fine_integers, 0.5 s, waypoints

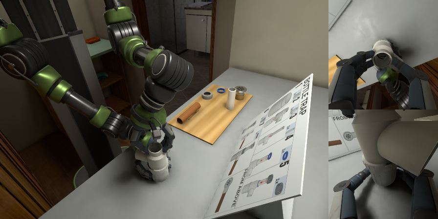R 527 108 25, 95 -9 -30, -10 -100 0, 49, tips 0 -33 145, 12 33 146, -12 33 146. L 532 105 132, 1 0 -100, -35 -94 -1, 34, tips 0 25 145, 12 -27 146, -12 -26 146. Base. Camera 890 -50 544, -70 40 -59, 55 83 -10
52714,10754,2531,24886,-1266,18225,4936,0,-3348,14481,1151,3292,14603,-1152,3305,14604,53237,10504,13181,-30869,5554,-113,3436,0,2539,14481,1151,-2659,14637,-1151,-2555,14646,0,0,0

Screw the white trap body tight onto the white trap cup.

52565,10676,2306,24922,-1216,18181,3474,0,-165,13436,1152,553,13742,-1151,476,13743,53342,10474,13226,-29959,-9334,27,4124,0,2905,14493,1151,-2979,14640,-1152,-2897,14649,20,7,1
